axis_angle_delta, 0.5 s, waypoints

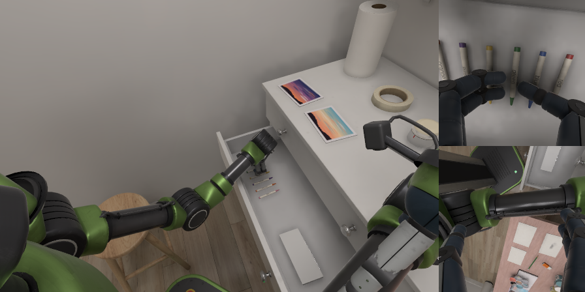R 256 -289 1066, -23 11 -97, 86 -44 -25, 126, tips 0 -75 146, 12 74 147, -12 74 147. L 688 66 486, -7 0 -100, 70 71 -5, 14, tips 0 15 129, 12 -15 131, -12 -15 131. Camera 117 -207 1361, 53 42 -74, 48 -87 -15

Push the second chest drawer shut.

right position: 0.0 0.0 0.0
left position: -2.1 0.0 14.7; rotation: -0.43 -0.90 0.01 8.7; gripper: 1.4; thumb: 0.0 0.0 0.0; index: 0.0 0.0 0.0; middle: 0.0 0.0 0.0
